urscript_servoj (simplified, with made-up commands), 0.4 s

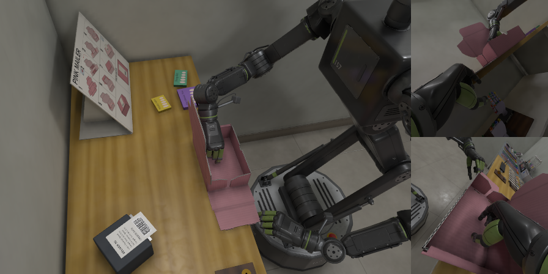R joints 38 14 -41 79 64 -78 -56, 468 -19 777, 0 1 -100, -1 100 1, 22, tips 15 22 124, 14 75 125, 6 43 74, -10 40 66, -21 39 60. L joints -21 31 -4 88 145 -41 -124, 376 231 721, 59 -48 -66, -51 41 -75, 22, tips 15 -21 124, 15 -73 126, 6 -43 74, -10 -40 66, -22 -39 60. Torso joints 414. Base. Camera 688 620 1680, -17 -62 -77, -97 23 4
right: servoj([0.6576, 0.2519, -0.7127, 1.3755, 1.1249, -1.3659, -0.9689])
right: rq_move(196)
right: set_thumb([0.015, 0.022, 0.124])
right: set_index([0.014, 0.075, 0.125])
right: set_middle([0.006, 0.043, 0.074])
right: set_ring([-0.010, 0.040, 0.066])
right: set_little([-0.021, 0.039, 0.060])
left: servoj([-0.3674, 0.5378, -0.0727, 1.5339, 2.5280, -0.7082, -2.1725])
left: rq_move(197)
left: set_thumb([0.015, -0.021, 0.124])
left: set_index([0.015, -0.073, 0.126])
left: set_middle([0.006, -0.043, 0.074])
left: set_ring([-0.010, -0.040, 0.066])
left: set_little([-0.022, -0.039, 0.060])
set_torso([0.414])
set_base([0.000, 0.000, 0.0000])

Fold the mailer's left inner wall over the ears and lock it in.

right: servoj([0.6481, 0.2484, -0.7184, 1.3535, 1.1233, -1.3556, -0.9877])
right: rq_move(197)
right: set_thumb([0.013, 0.023, 0.124])
right: set_index([0.015, 0.077, 0.126])
right: set_middle([0.006, 0.043, 0.073])
right: set_little([-0.021, 0.039, 0.059])
left: servoj([-0.3592, 0.6867, -0.0817, 1.7151, 2.3934, -0.6128, -1.8947])
left: rq_move(196)
left: set_index([0.015, -0.072, 0.126])
left: set_middle([0.006, -0.044, 0.074])
left: set_little([-0.021, -0.039, 0.060])
set_base([0.000, 0.000, -0.0003])
